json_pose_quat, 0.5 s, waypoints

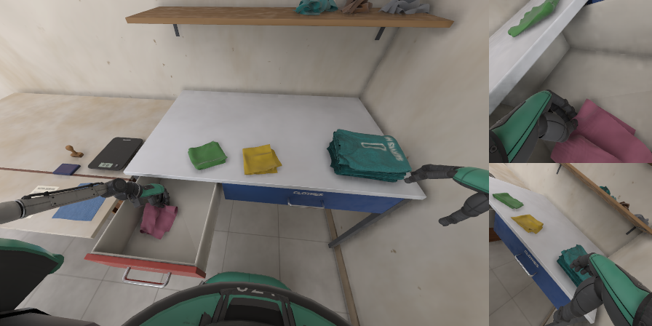R 336 -401 1003, 15 11 -98, 93 33 18, 88, tips 15 -5 125, 21 99 125, 4 98 125, -13 99 122, -28 99 105. L 394 403 691, -19 -1 -98, -87 47 16, 0, tips 19 -45 122, 24 -59 126, 3 -56 126, -13 -50 122, -28 -52 109. Base. Head 6 46. Camera 110 8 1353, 64 7 -76, 10 -99 -1
{"right": {"position": [0.336, -0.401, 1.003], "rotation": [0.032, 0.573, 0.814, 0.087], "gripper": 0.088, "thumb": [0.015, -0.005, 0.125], "index": [0.021, 0.099, 0.125], "middle": [0.004, 0.098, 0.125], "ring": [-0.013, 0.099, 0.122], "little": [-0.028, 0.099, 0.105]}, "left": {"position": [0.394, 0.403, 0.691], "rotation": [0.084, 0.513, -0.853, -0.043], "gripper": 0.000, "thumb": [0.019, -0.045, 0.122], "index": [0.024, -0.059, 0.126], "middle": [0.003, -0.056, 0.126], "ring": [-0.013, -0.050, 0.122], "little": [-0.028, -0.052, 0.109]}, "base": [0.000, 0.000, 0.000], "head": [0.101, 0.799]}

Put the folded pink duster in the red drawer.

{"right": {"position": [0.335, -0.401, 1.003], "middle": [0.004, 0.099, 0.125], "little": [-0.027, 0.099, 0.105]}, "left": {"position": [0.397, 0.403, 0.688], "rotation": [0.071, 0.514, -0.854, -0.037], "thumb": [0.018, -0.065, 0.112], "index": [0.020, -0.041, 0.119], "middle": [0.004, -0.047, 0.121], "ring": [-0.013, -0.051, 0.122]}}
